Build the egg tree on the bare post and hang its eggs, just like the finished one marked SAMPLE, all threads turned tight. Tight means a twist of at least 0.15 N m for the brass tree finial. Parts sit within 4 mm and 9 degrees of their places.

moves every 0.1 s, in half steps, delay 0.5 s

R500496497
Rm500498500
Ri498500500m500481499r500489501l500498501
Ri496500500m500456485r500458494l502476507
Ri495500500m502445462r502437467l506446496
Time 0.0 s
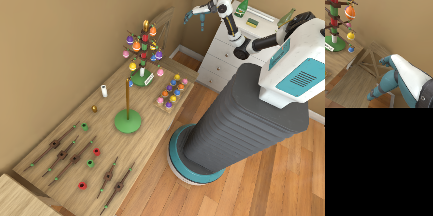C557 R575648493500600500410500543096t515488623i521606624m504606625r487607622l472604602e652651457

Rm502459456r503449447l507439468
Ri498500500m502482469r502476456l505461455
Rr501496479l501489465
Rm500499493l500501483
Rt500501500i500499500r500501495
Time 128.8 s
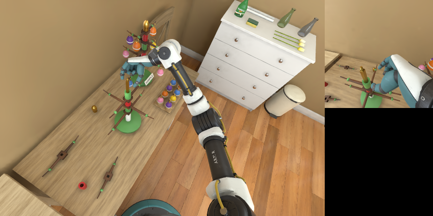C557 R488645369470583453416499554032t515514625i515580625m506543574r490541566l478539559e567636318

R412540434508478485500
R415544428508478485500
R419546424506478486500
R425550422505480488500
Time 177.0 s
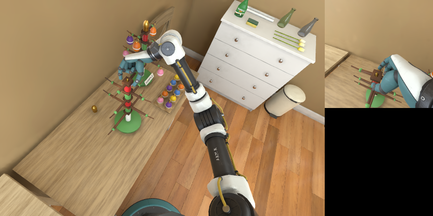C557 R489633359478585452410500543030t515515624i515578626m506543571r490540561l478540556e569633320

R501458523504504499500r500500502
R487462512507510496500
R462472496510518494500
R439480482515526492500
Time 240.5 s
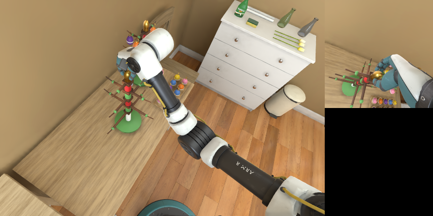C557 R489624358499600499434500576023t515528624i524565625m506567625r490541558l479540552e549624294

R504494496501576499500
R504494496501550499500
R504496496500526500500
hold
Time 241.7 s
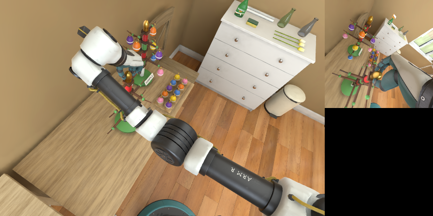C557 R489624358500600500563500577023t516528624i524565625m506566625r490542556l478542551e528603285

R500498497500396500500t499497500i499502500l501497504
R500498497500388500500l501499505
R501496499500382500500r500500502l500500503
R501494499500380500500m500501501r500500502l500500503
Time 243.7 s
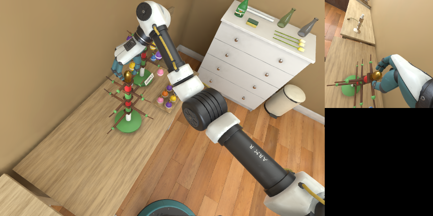C557 R489624358500600500414500449037t515521624i523572625m506573626r490540566l478539560e547594307

R502498493501502499500t500505500i500495500m500494500
Rt500504500i500495500m500494500
R503496495500502500500t500504500i500495500m500497500
R503496495500504500500t500499500i500495500m500499499
R504498496500508500500t500502500i500499500m500497499
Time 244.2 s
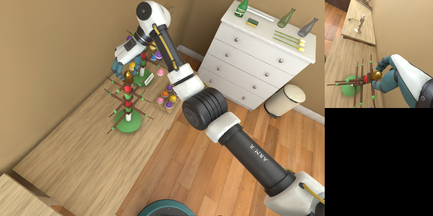C557 R490624358500600500414500449035t515522624i523571625m506572626r490540566l478539560e547594307

R503498497500512500500t501507498i500498499m500494498r500500499l501500499
R503496497500524500500t501512497i499497498m500493497r500500497l501500497
R503496497500536500500t501513497i499495498m500492497
R502496496500558500500r500500497l501500497
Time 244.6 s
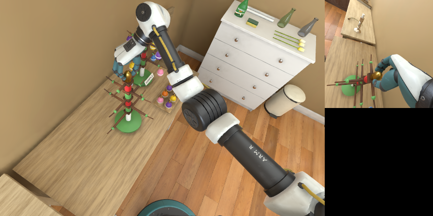C557 R489624358500600500413500451024t515526625i524565626m506566626r490540566l478539560e548596307

R502496496500576500500t501511498r500500497l501500497
R503496495501592499500
R502496496501604499500r500500497l500500498
R502498496500612500500r500501497l500500498
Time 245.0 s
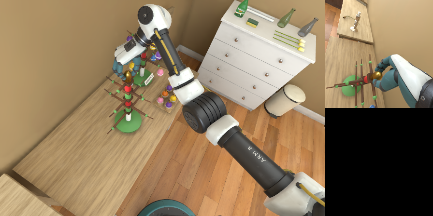C557 R489624358500600500409500459023t515527624i524564625m506566626r490540565l479539559e549600307

R502496496501616501500
R502496496500616500500t501510497i499494499r500501498l500501498
R502498496500616500500
R502498496500616497500
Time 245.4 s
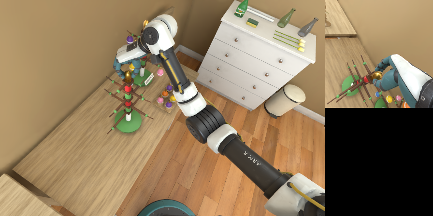C557 R490624358501600500400501507022t515528624i524564625m506566626r490540561l479539555e555615304

R503496495500616497500r499501499l500501499
R502496496500614497500
R502496496500610497500
R503496495500598497500r500501499l500501499
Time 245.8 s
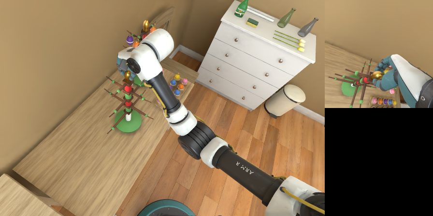C557 R489624358499600500442500582022t515528624i524564625m507566626r490541558l479540553e546624291

R503496495500576497500
R503496495500550500500
R503496495500524500500
R503496495500508500500
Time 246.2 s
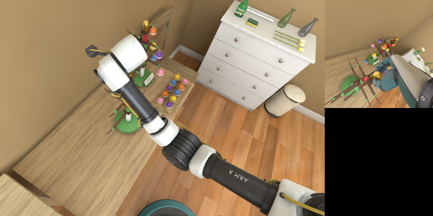C557 R489624358499600500509500600022t515527624i524564626m507566626r490542557l478541552e536619285

hold
hold
Rt500508498i499497499m500495499
R500496494499494501500t500502500i500499500m500499500
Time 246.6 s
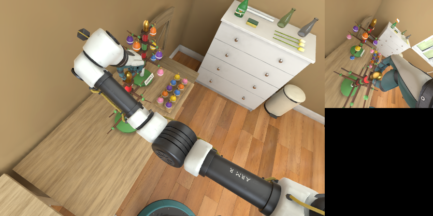C557 R489624358500600501560499580022t516527624i524564625m507565626r490543556l478542551e528605285

R502496493497480500500t500499500i500501500m500501500
R503496495499462499500t500496500i500503500m500503500
R502498496500436500500t500494500i500506500m500506500
R500498497499412501500t499494500i499507499m500506499r500498503l500499501
R500498497499400501500t499498500r500498506l501498505
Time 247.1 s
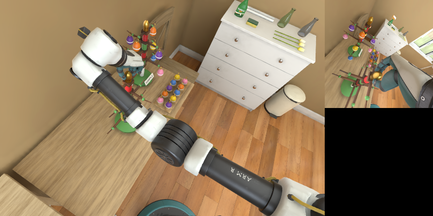C557 R490624358500600501563499578023t516527624i524564625m507565626r490543556l478542551e528604285

R500496497500398500500i500502500r500499505l500498504
R500496497500398500500r500500503l501499506
R500496497500398500500i500499500r500500502
R502496496500396500500r500500502l501499504
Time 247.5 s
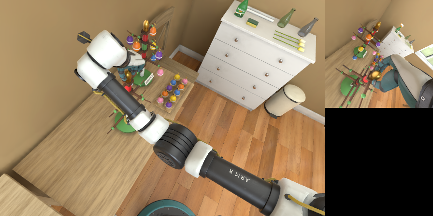C557 R490624358500600500542500591030t516523624i524568626m507569626r490543556l478542551e531611284

R502496496499398501500r500500502l500500502
R502494496499398501500r500500502l500500501
R502494496499398501500r500500502
R500496497499398501500
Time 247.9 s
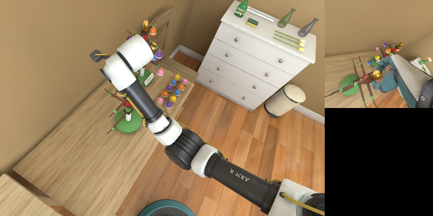C557 R490624358501600500473500596037t515521624i524573626m507573625r490541561l478540556e541623288

R501496499499400501500r500500501
R500496497499410501500
R502494496499420501500
R502494496499430501500
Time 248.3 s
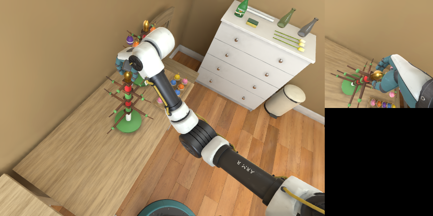C557 R490624358501600500416501555036t515521624i523572625m507573625r490541564l478539559e553622298

R502494496500442500500
R502496496501458501500
R503496495501476501500
R503496495
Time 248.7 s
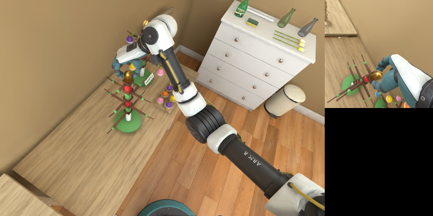C557 R490624358501600500401501489036t515521624i523572625m507573625r490541565l478539559e554611305

hold
hold
Rt500505500i500496500m500495500
R502496496499502499500
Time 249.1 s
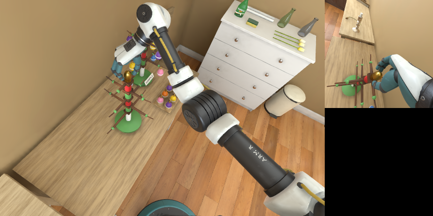C557 R489624358500600500414500449036t515521624i523572625m507573625r490541565l478539559e547593307

Rt500505500i500496500m500495500
Rt500504500i500496500m500495500
Rt500504500i500496500m500495500
Rt500499500i500496500m499500500
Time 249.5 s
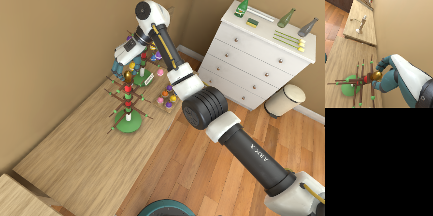C557 R490624358500600500415500447036t515521624i523572625m507573625r490541565l478539559e547593307

R503498495500504500500i500496500m500501500
R503500495500506500500t500508498i500498499m500496498
R504502496501508499500t502522494i499493498m500489497r500500498l500500498
R504504496501512499500t502526491i498489496m499487495r500500497l501500497
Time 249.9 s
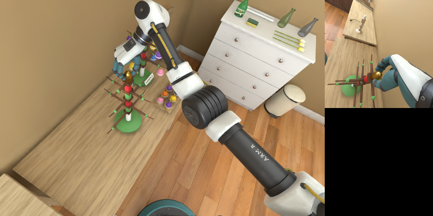C557 R489624358500600499415500448025t515526625i523566625m507567626r490541565l478539559e546592307

R502502496500522500500t503526491i498488496m499486495
R502502496500536500500t503528490i498486496m499484494r500500497l501501497
R502502496500556500500t503530488i498485495m499483493r500500497
R503502497500574500500t504532487l500500498
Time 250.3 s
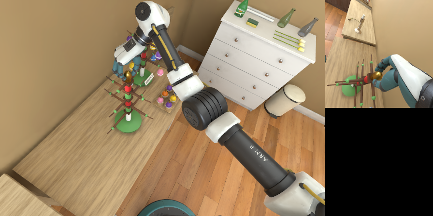C557 R489624358500600499413500450024t515527624i524565625m507566625r490541565l478539559e547594307

R503502497501590499500r500500497l500500498
R503502497501602499500l500500498
R503502497501612499500
R503502497500616500500i498484494r500501498l500501498
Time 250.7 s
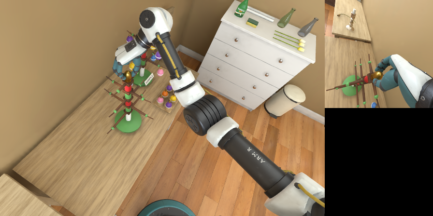C557 R490625358500600500406500467021t515529624i523564625m506566625r490541562l479540556e550602306

R503502497499618499500
R503502497500618497500
R503502497500618497500t503531487m500482492r499501499l500501499
R504502496500618497500
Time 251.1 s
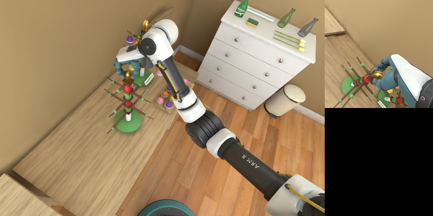C557 R489624358500600500405500530021t515529624i523564625m505566625r490540559l479540553e556618303

R504502496502608496500
R504502496502580496500
R504502496502550496500t508531487i497486495r500501499
R506500495500524497500
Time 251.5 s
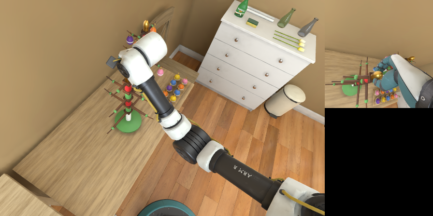C557 R489625358499600499455500589020t514529624i524564625m505566625r490541557l478541551e547624292

Rt512531488
hold
hold
hold
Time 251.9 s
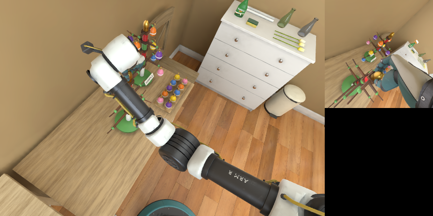C557 R489625358500600500518500598020t509529623i524562624m506566625r490542556l478542551e535617285

hold
Rt509527490i497487496m499484493
R498502494t504512497i499495499m500493498
Rt500499500i500501500m500501500
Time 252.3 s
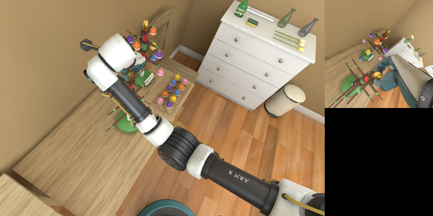C557 R490625358501600500524500597020t512529624i525563624m506566625r490543556l478542551e533616285

Rt500497500i500503500m501503500
Rt500495500i500504500m500504500
Rt501485500i500514500m500512499r500499504l500499503
Rt502487500i499514500m500513499r500499503
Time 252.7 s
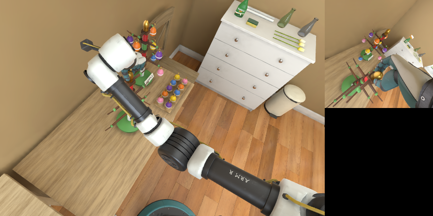C557 R490625358501600500524500597021t512529624i524564625m506567625r490543556l478542551e533616284

R502494496t502491500i499509500m500508499r500498507l501498506
Ri499502500m501500500r500499504l500499503
Rt501500500m500497500l500500503
Rr500500502l500500502
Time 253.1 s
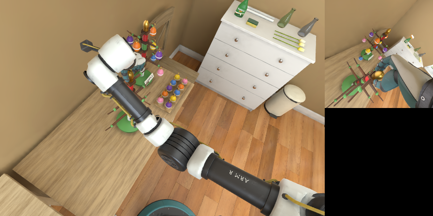C557 R490625358501600500524500597034t512523624i525570625m506574626r490542556l478542551e533616284

R500486497r500500502
R500472497r500500502
R504452499501498501500r500500502l501500501
R511438501501496501500
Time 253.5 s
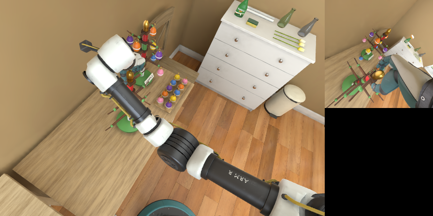C557 R490625358501600500524500597051t514514624i524579625m506581625r490541562l478540556e533616284

R529448509500490503500
R547474517501482504500r500500501l500499501
R568502528501472507500
R583518536501466507500
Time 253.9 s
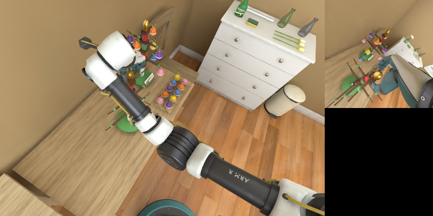C557 R490621358501600500524500597049t515515624i524579625m506580625r490541565l478540558e532613285

R586532539501462507500
R581542537501460507500
R576552534501460507500
R570560531498460507500
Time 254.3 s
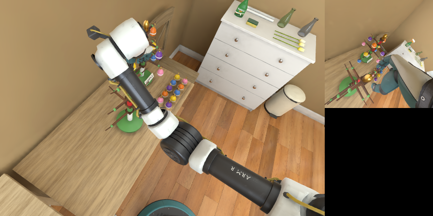C557 R496615361498600501515500599049t515515624i524579625m506579625r490540566l478539559e535613288

R563570529498458507500
R556578527498458507500
R552590526497460505500
R548596524495462507500
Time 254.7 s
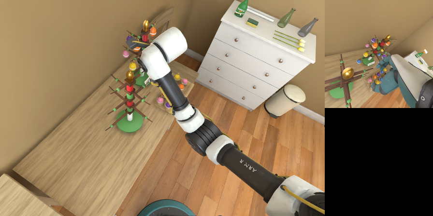C557 R513622369493600500488499599049t515515624i524579625m506579625r490540566l478539560e558625299

R545600521495460507500
R544602517497460505500
R548600508500460506500
R550594499500462506500
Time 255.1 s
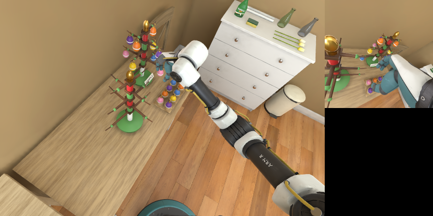C557 R525638375490599497460499592049t515515624i524579625m506579625r490540566l478539560e591628307

R556586488497460505500
R558580478497460505500
R561572467498460507500
R563566457498460507500
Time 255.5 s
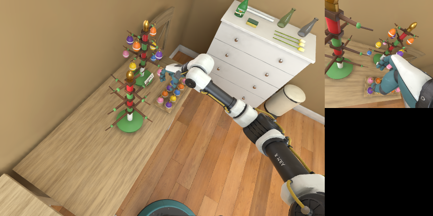C557 R535659379489599491436500577049t515515624i524579625m506579625r490540566l478539560e611622308

R564556451500462506500
R560546447500464506500
R545532455498472504500
R532518466497482503500
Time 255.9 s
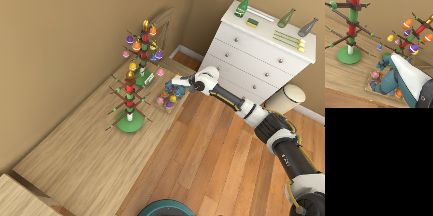C557 R546677376488598486417498556049t515515624i524579625m506579625r490540566l478539560e620618307

R515506481499490501500
hold
hold
hold
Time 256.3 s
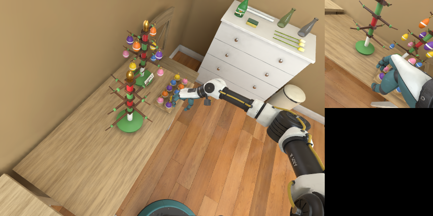C557 R558688366488598483406494533049t515515624i524579625m506579625r490540566l478539560e628612307

hold
hold
R497496497
hold
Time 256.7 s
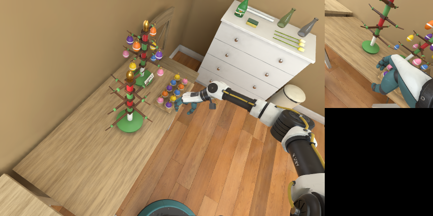C557 R561690363488598482404494527049t515515624i524579625m506579625r490540566l478539560e629610307

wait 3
B499498501
B498495503
B497492505
B496489507
B494486508
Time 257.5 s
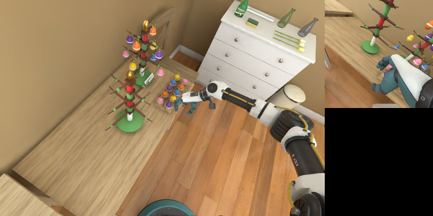C557 R561690363488598482404494527049t515515624i524579625m506579625r490540566l478539560e629611307

B493484510
B492482512
R500496497 B492479513
B491477515
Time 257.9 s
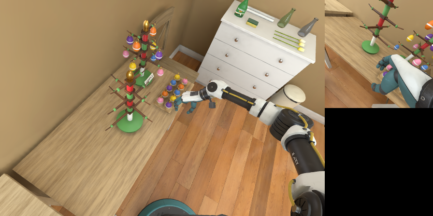C557 R561690365489598482404494526049t515515624i524579625m506579625r490540566l478539560e630611308

B490474516
B489472518
B488470519
B487469520
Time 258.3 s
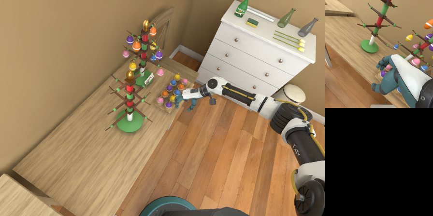C557 R562690369489598481403494523049t515515624i524579625m506579625r490540566l478539560e632611314

B487467521
B487465522
B486464522
B485462523
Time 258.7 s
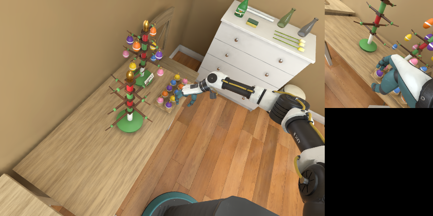C557 R563690377490598481402494518049t515515624i524579625m506579625r490540566l478539560e635611325

B485461524
B485461525
B485461525
B484460525
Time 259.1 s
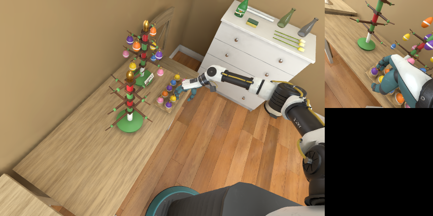C557 R563690387492598480401494511049t515515624i524579625m506579625r490540566l478539560e640611342

B484460525
B485461525
B485461525
B485461524
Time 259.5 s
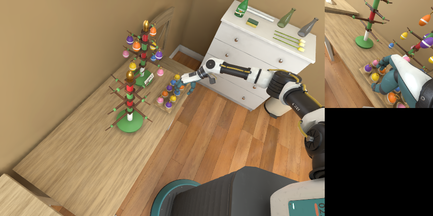C557 R563690396493598479400494505049t515515624i524579625m506579625r490540566l478539560e642611354

B485461524
B485463524
B486465523
B487465522
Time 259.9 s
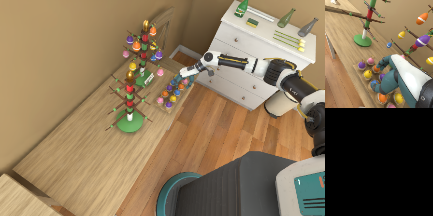C557 R562690407494598479400494497049t515515624i524579625m506579625r490540566l478539560e644611371

B487467520
B487469519
B488470519
B489472518
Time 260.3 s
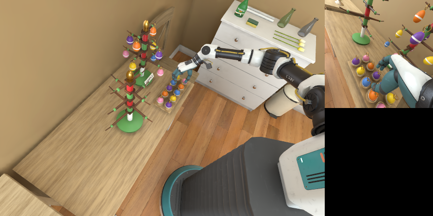C557 R561690417496598479401494490049t515515624i524579625m506579625r490540566l478539560e645611387

B490475516
B491477514
B492480513
B493482511
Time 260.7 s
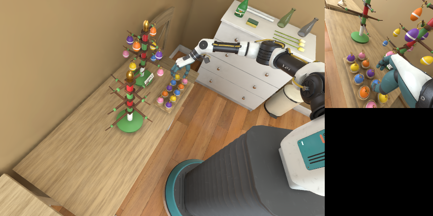C557 R559690426497598478402494484049t515515624i524579625m506579625r490540566l478539560e645611401

B494485510
B495487508
B496490506
B497493504
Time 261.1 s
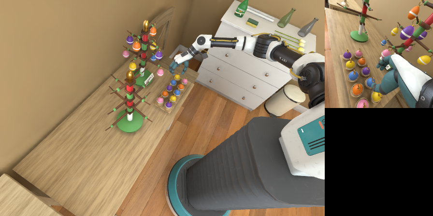C557 R557690432498598478402494479049t515515624i524579625m506579625r490540566l478539560e644611413

B498496503
hold
hold
hold
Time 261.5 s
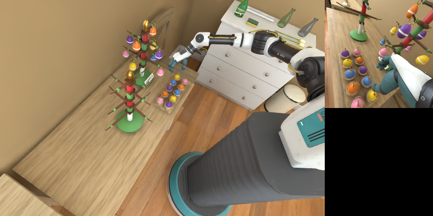C557 R555690436499598478403494476049t515515624i524579625m506579625r490540566l478539560e643611419

Rt500499501i500502501
Rt500493502i500509502m500505501r500500504l501500502
Rt500483501i499516501m499514501r499503529l502496514
Rt501477499i498522499m498522501r497531552l499512540
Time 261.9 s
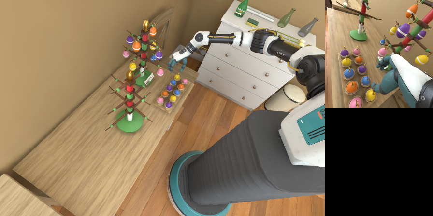C557 R555690437499598478403494476049t515515624i524579625m506579625r490540566l478539560e643611421

Rt501480497i497515498m498521499r498556549l494545546
Ri498510498r499562525l491566526
Rr500537504l494548505
Rm500502500r500517498l499524494
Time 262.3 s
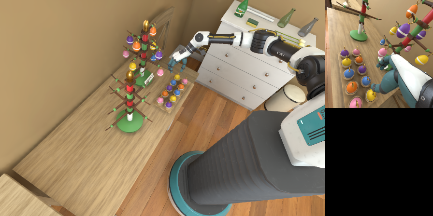C557 R555690437499598478403494476058t514511625i524585627m506582626r490540569l479539561e643611421

Rl500509496
Rl500506497
hold
hold
